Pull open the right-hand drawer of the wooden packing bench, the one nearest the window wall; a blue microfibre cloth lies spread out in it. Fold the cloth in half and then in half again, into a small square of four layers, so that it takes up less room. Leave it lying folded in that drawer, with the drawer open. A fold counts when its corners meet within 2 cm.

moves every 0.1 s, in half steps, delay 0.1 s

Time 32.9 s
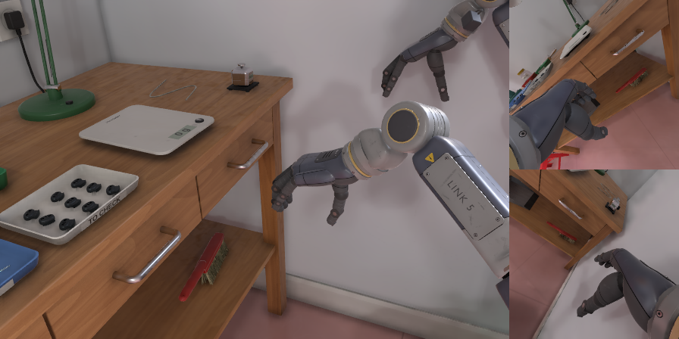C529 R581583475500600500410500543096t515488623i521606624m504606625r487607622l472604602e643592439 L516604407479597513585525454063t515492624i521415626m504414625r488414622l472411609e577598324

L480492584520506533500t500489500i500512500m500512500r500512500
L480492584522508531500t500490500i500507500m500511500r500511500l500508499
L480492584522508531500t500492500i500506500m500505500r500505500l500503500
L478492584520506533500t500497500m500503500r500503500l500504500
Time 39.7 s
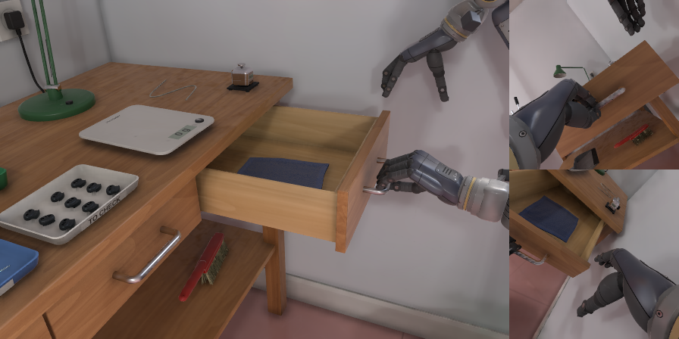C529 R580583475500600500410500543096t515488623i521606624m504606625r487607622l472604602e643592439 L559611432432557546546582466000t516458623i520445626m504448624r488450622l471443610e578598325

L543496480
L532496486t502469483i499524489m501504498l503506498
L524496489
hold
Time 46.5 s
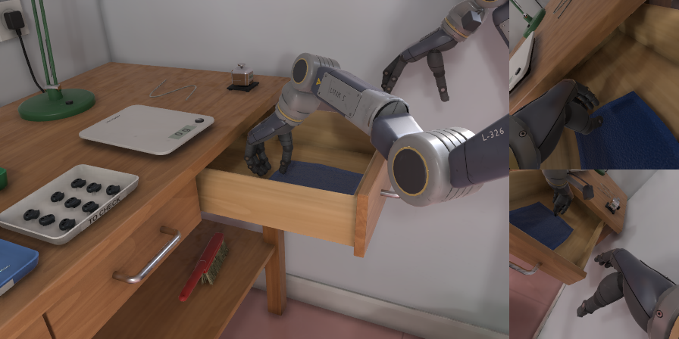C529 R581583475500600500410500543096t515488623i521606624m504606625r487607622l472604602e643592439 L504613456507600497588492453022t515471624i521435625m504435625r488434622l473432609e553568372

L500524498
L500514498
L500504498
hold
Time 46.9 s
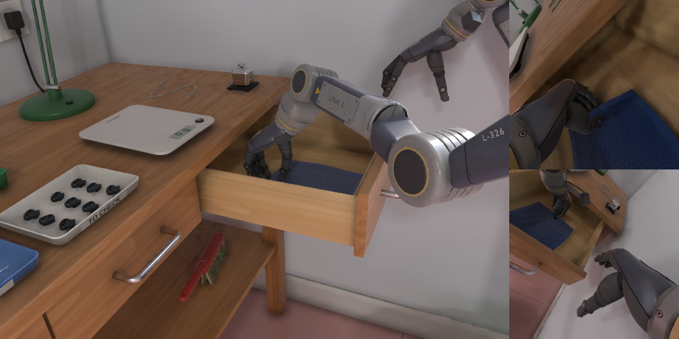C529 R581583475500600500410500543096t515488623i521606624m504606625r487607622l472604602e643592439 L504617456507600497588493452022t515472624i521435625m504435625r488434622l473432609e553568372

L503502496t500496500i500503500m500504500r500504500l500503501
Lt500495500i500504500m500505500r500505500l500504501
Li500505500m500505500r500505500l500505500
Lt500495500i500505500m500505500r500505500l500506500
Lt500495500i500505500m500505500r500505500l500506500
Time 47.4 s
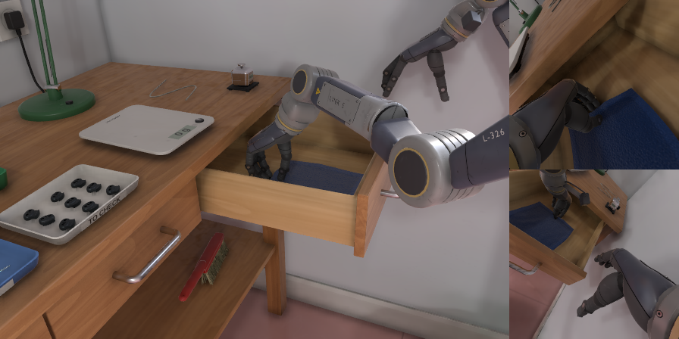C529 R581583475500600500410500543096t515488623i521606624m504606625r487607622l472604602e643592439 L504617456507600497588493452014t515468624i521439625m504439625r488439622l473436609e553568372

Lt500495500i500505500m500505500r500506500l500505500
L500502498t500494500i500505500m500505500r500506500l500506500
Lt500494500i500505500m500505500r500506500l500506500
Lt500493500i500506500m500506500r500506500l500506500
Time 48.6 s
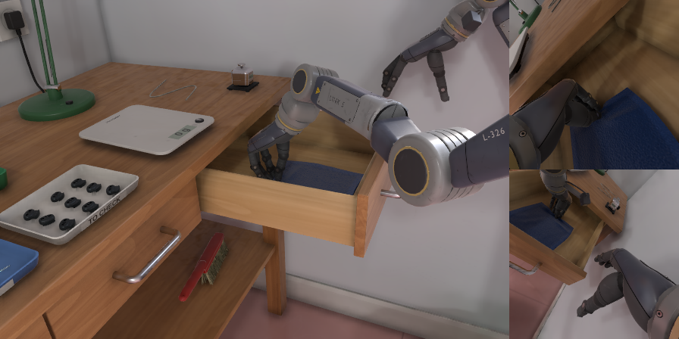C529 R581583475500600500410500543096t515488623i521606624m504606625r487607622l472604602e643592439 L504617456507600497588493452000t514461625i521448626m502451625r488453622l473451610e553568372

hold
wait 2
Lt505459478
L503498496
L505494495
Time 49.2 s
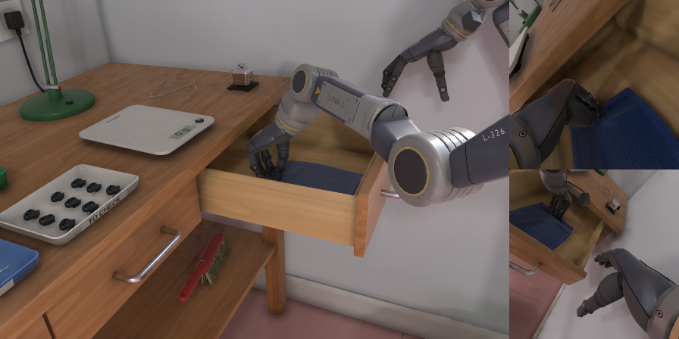C529 R581583475500600500410500543096t515488623i521606624m504606625r487607622l472604602e643592439 L504617456507600497588493452000t515461625i522448626m503451625r488453622l473451610e553568372

L509484493
L514474490
L520466487498500498500
L526462486495500493500
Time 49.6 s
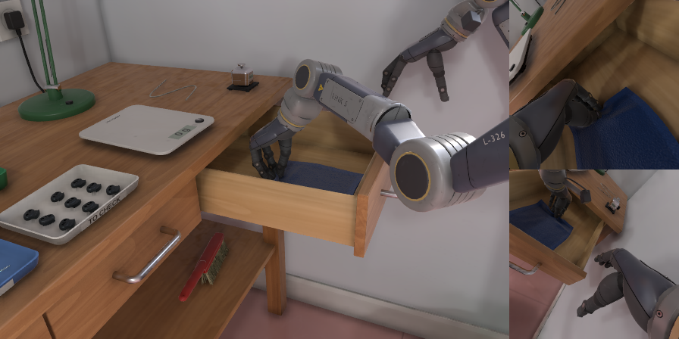C529 R581583475500600500410500543096t515488623i521606624m504606625r487607622l472604602e643592439 L505614455507600497588493453000t515461625i522448626m503451625r488453622l473451610e554570371

L533462482495500491500
L540462477495500489500
L544466474495500491500
L544472474
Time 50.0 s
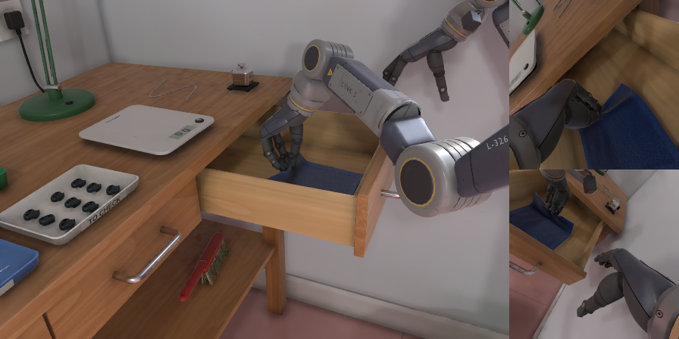C529 R581583475500600500410500543096t515488623i521606624m504606625r487607622l472604602e643592439 L512606451513599494587486453000t515461625i522448626m503451625r488453622l473451610e556571370

L535480479498500498500
L522488487498500498500
L511494493
hold
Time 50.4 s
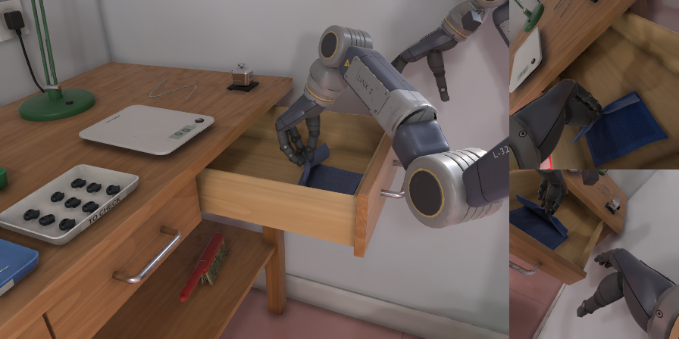C529 R581583475500600500410500543096t515488623i521606624m504606625r487607622l472604602e643592439 L520601447515599492587483453000t515461625i522448626m503451625r488453622l473451610e558574368

hold
hold
hold
hold
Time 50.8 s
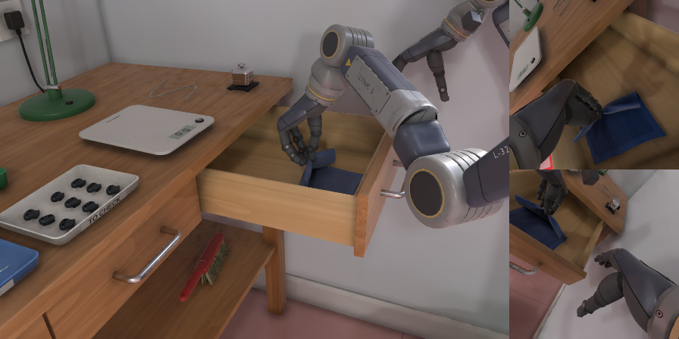C529 R581583475500600500410500543096t515488623i521606624m504606625r487607622l472604602e643592439 L520601447515599492587483453000t515461625i522448626m503451625r488453622l473451610e558574368

hold
hold
hold
hold
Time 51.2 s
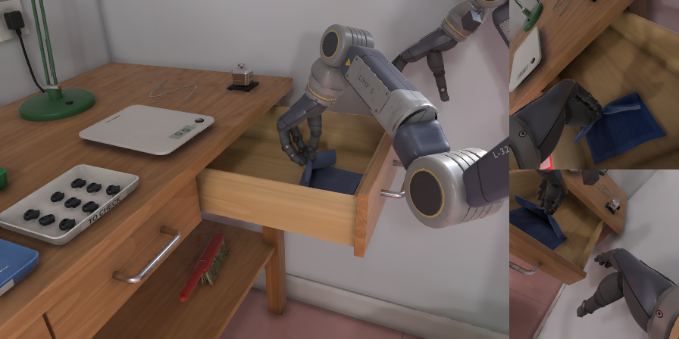C529 R581583475500600500410500543096t515488623i521606624m504606625r487607622l472604602e643592439 L520601447515598492587483453000t515461625i522448626m503451625r488453622l473451610e558574368

hold
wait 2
L509504493
L518510488
L533518482500498500500
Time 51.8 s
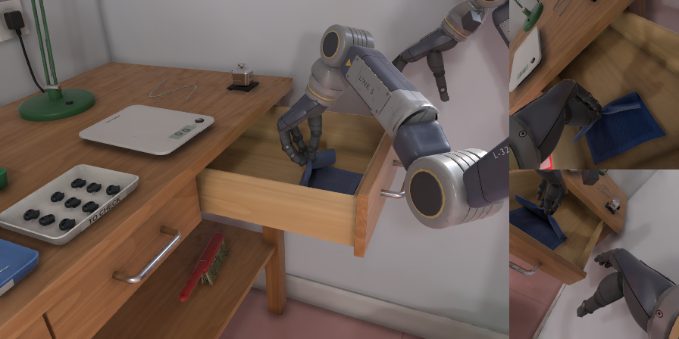C529 R581583475500600500410500543096t515488623i521606624m504606625r487607622l472604602e643592439 L521602447515598492587483453000t515461625i522448626m503451625r488453622l473451610e559575368

L544524478
L544530476500498500500
L535532479
L529532482502500502500
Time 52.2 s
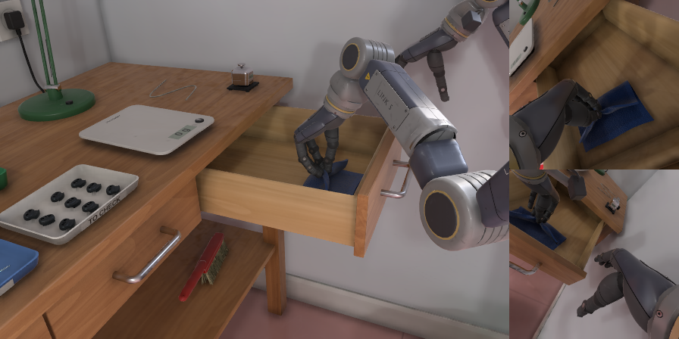C529 R581583475500600500410500543096t515488623i521606624m504606625r487607622l472604602e643592439 L529607442515599492587483454000t515461625i522448626m503451625r488453622l473451610e563581363

L524530485
L518524490
L511514493
L507506495t503470486i498515493m501504497r500496500l499495500
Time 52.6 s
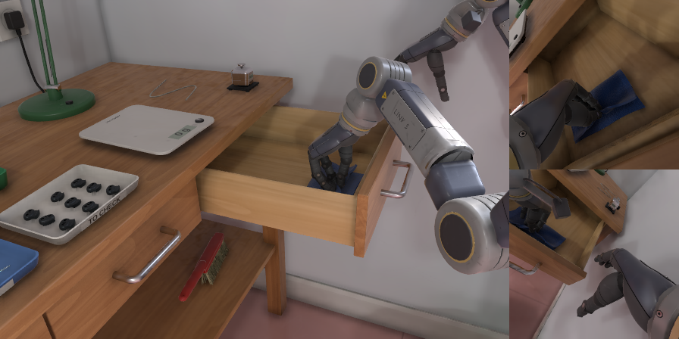C529 R581583475500600500410500543096t515488623i521606624m504606625r487607622l472604602e643592439 L534614440514599493588484454000t515461625i522448626m503451625r488453622l473451610e566585358

L507500495t501493496i499499498m501493499r499486501l498490501
L507498495t500509499i499489500m501485501r500485500l499483501
L507496497t499513499i499487499m501486500r501490499l500489500
L505490497t500515500i498488499m500489500r501493499
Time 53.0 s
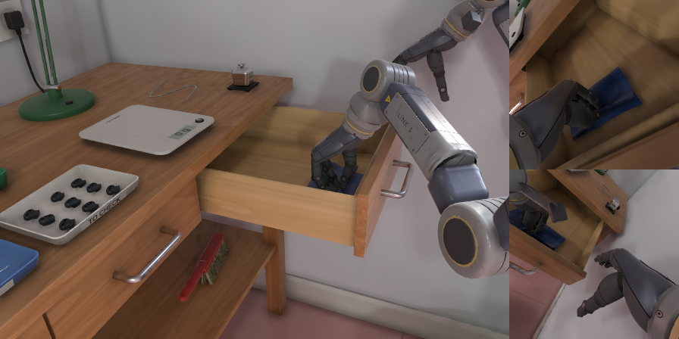C529 R581583475500600500410500543096t515488623i521606624m504606625r487607622l472604602e643592439 L536615439514599493588484454002t515460624i522444625m504443625r487441622l471441610e567586357

L503484496502500502500t500506501i499495500m500496500r500496500l501496499
L503472496i499500500
L505466497502504502500t500504500i500496500m500496500r500494500l501492499
L502468498502514502500t500508500i500492500m500492500r500490500l500490500
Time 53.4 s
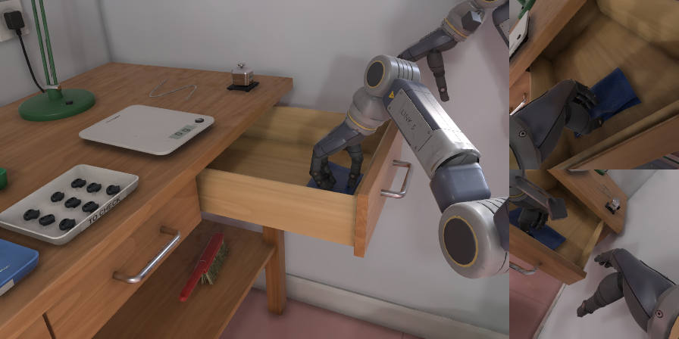C529 R581583475500600500410500543096t515488623i521606624m504606625r487607622l472604602e643592439 L536611438513599493588485454025t515473625i521434625m504434625r488435622l472433609e567586358

L501480496502522502500r500492500
L499490496504530501500t500504500
L498496498504536501500
L496498497504536501500
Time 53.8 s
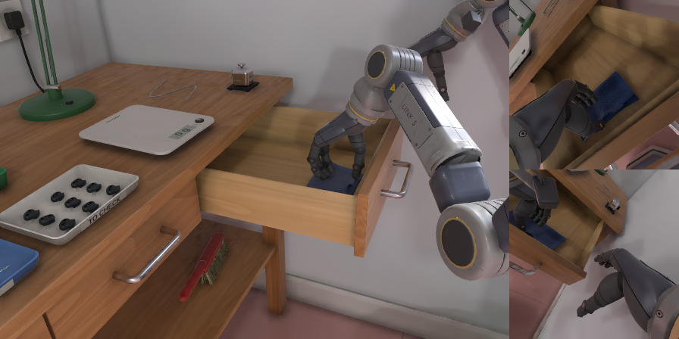C529 R581583475500600500410500543096t515488623i521606624m504606625r487607622l472604602e643592439 L536607438511599493580487441039t515480625i521426625m504426625r488426622l472423609e566586356

L496498497504536501500
L496498497504538501500
L496498497504538501500
L496498497504536501500
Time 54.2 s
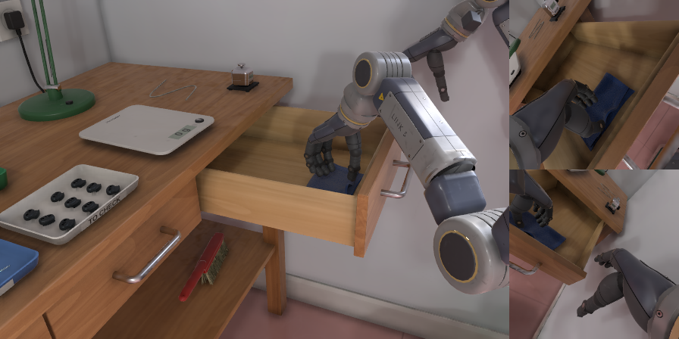C529 R581583475500600500410500543096t515488623i521606624m504606625r487607622l472604602e643592439 L535606438508599493560489420040t515480624i521426625m504426625r488425622l472423609e564587353

L496498497504536503500
L496498499504538503500
L498498498504538501500
L496498497504536501500
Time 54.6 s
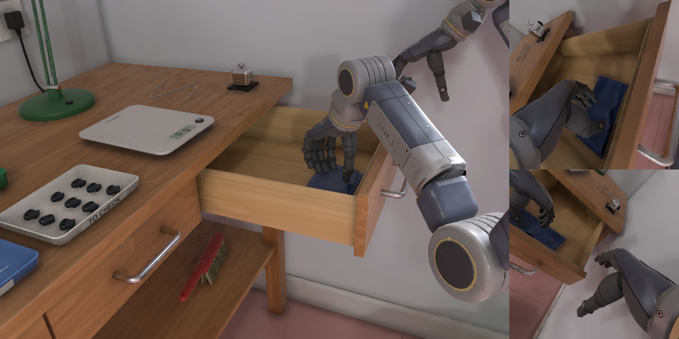C529 R581583475500600500410500543096t515488623i521606624m504606625r487607622l472604602e643592439 L534606438505600494535492407040t515480624i521426625m504426625r488425622l472423609e562588351

L496498497504536501500
L496498497504538501500
L496498497502538500500e491492509
L496498497504536503500
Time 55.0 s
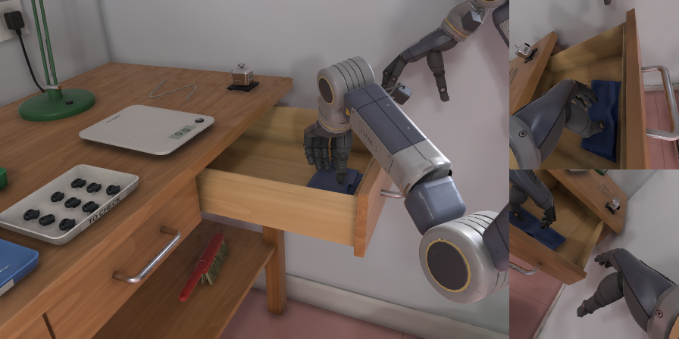C529 R581583475500600500410500543096t515488623i521606624m504606625r487607622l472604602e643592439 L533606438503600495507495400040t515480624i521426625m504426625r488425622l472423609e558587351

L498498498504536503500
L496498497504538501500
L496498497504538501500
L496498497502536500500
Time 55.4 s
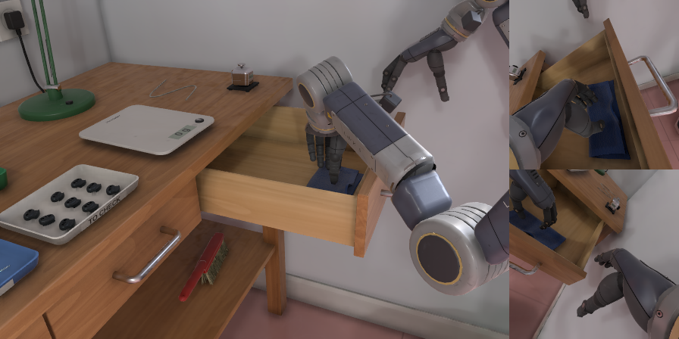C529 R581583475500600500410500543096t515488623i521606624m504606625r487607622l472604602e643592439 L533606438501600497479497402040t515480624i521426625m504426625r488425622l472423609e556585353

L496498497502532500500
L498498498502524500500
L500498498502516500500
L500498498502508500500
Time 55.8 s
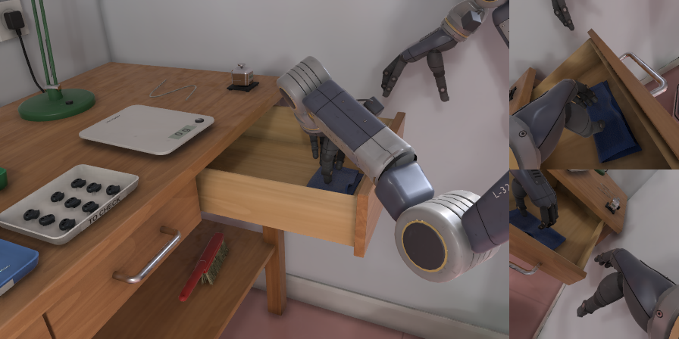C529 R581583475500600500410500543096t515488623i521606624m504606625r487607622l472604602e643592439 L532606438500600498456499410040t515480624i521426625m504426625r488425622l472423609e552582355

hold
hold
L500508498
L500516500500498500500
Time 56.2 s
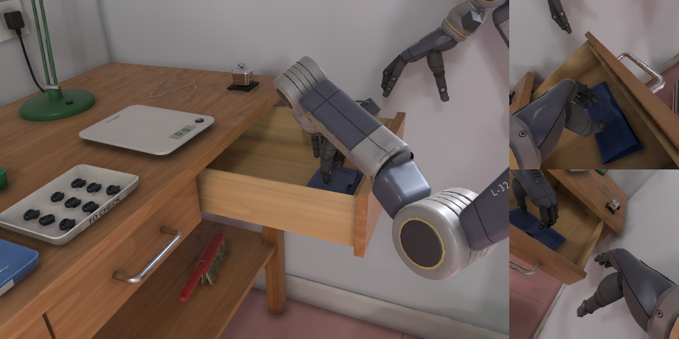C529 R581583475500600500410500543096t515488623i521606624m504606625r487607622l472604602e643592439 L532606438500600499453499412040t515480624i521426625m504426625r488425622l472423609e551581355

L502526502500496500500
L501532504
L502532502
L502528500
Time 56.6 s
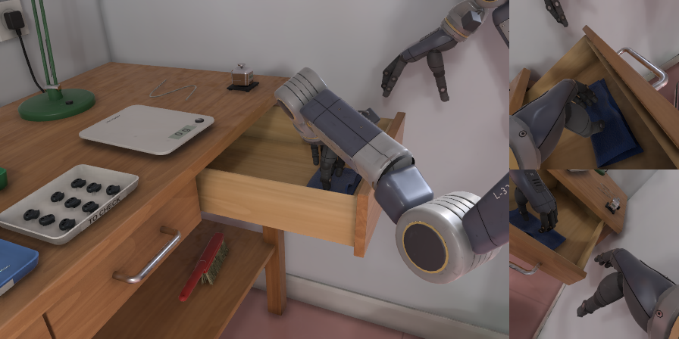C529 R581583475500600500410500543096t515488623i521606624m504606625r487607622l472604602e643592439 L532611439500600499455499411040t515480624i521426625m504426625r488425622l472423609e552582354

L500520498
L500512498
hold
hold
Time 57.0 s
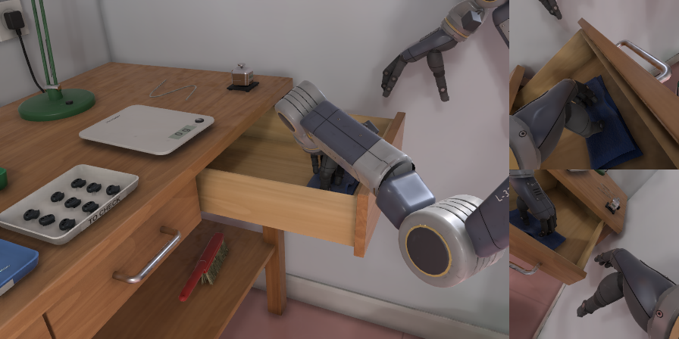C529 R581583475500600500410500543096t515488623i521606624m504606625r487607622l472604602e643592439 L532616440500600499455499411040t515480624i521426625m504426625r488425622l472423609e553583354

Lt500495500i500504500m500504500r500504500l500503500
Lt500494500r500505500l500504500
Lt500494500i500504500m500504500r500505500l500504500
Lt500495500i500504500m500504500r500505500l500504500
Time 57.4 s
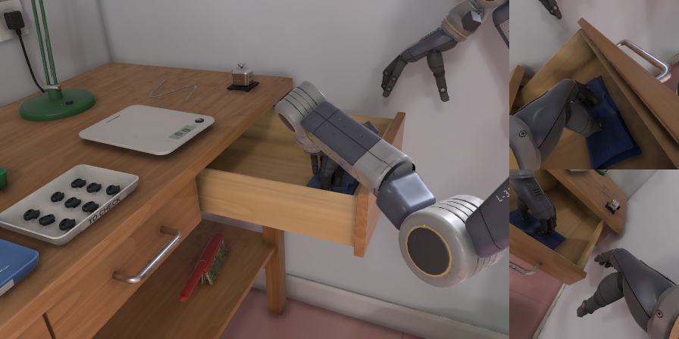C529 R581583475500600500410500543096t515488623i521606624m504606625r487607622l472604602e643592439 L532616440500600499455500411033t515477625i521429625m504429625r488429622l472426609e553583354

Lt500495500i500504500m500504500r500505500l500505500
Lt500495500i500505500m500504500r500505500l500505500
Lt500495499i500505500m500504500r500505500l500505500
Lt500495499i500505500m500504500r500505500l500506500
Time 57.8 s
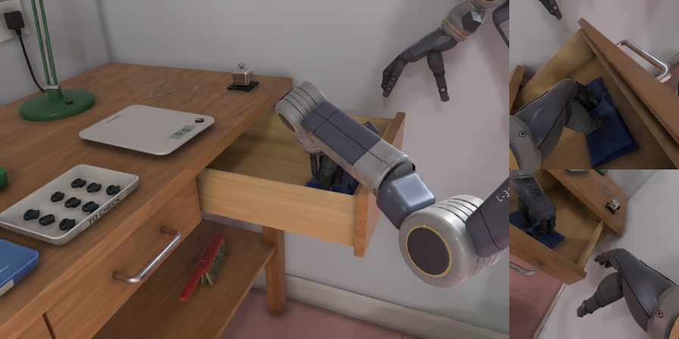C529 R581583475500600500410500543096t515488623i521606624m504606625r487607622l472604602e643592439 L532616440500600499455500411024t515472625i521433625m504434625r488435622l472432609e553583354

Lt500495500i500505500m500504501r500506500l500506500
Li500505500m500504500r500506500l500506500
Lt500496500i500505500m500505500r500506500l500506500
Lt500495500i500506500m500505500r500506500l500506500
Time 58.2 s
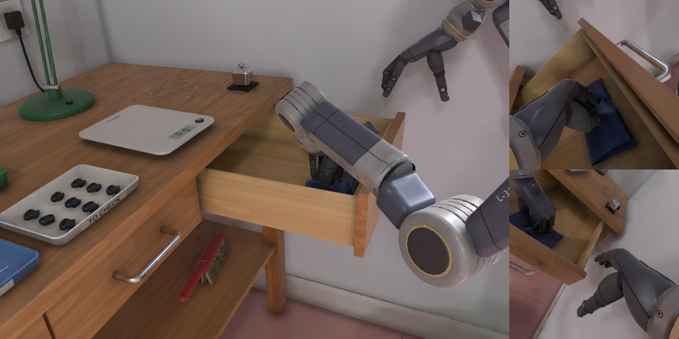C529 R581583475500600500410500543096t515488623i521606624m504606625r487607622l472604602e643592439 L532616440500600499455500411014t515468625i521439626m504439625r488442622l472440610e553583354

Lt500494500i500506500r500506499l500506500
Lt500494499i500507499m500505500r500506499l500506500
Lt500492499i500507499m500505500r500506500l500506500
Lt500496499i500508499m500505500r500505500l500505499
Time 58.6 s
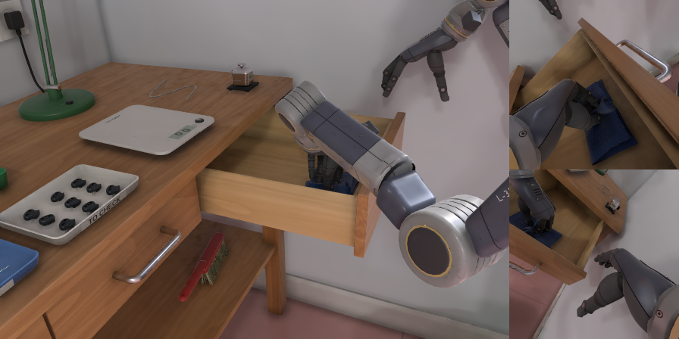C529 R581583475500600500410500543096t515488623i521606624m504606625r487607622l472604602e643592439 L532616440500600499455500411008t515467625i521444626m504444625r487449622l472447610e553583354

Li500502499m500506500
L501504496m500506500
Lm500507499
Lt501487497i499508498m500503498
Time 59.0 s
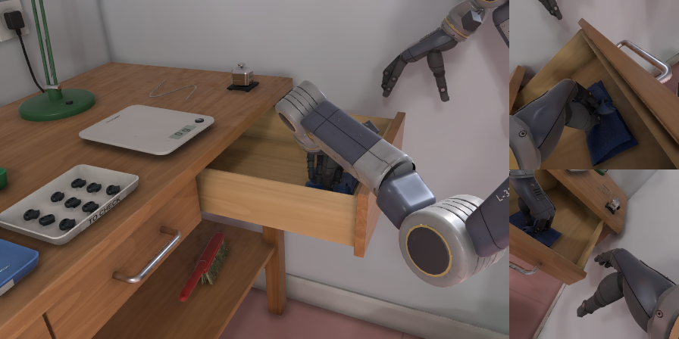C529 R581583475500600500410500543096t515488623i521606624m504606625r487607622l472604602e643592439 L532616440500600500455500411007t515468626i521445626m504448627r487452622l472451609e553583354

Lt503473490i498515495m501506496
Lt505460482i498522491m501510494
Lt506458478i498523489m501512493
Lt506459479
Li498523489
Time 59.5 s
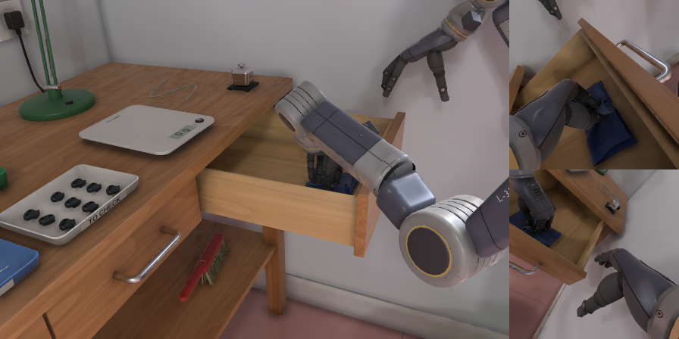C529 R581583475500600500410500543096t515488623i521606624m504606625r487607622l472604602e643592439 L532616440500600500455500411002t515465625i521447626m504448626r487453622l472451609e553583354

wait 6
L501500496
L501494496498498502500
L500484498496498501500
L502474498493500503500
L500464498489500507500
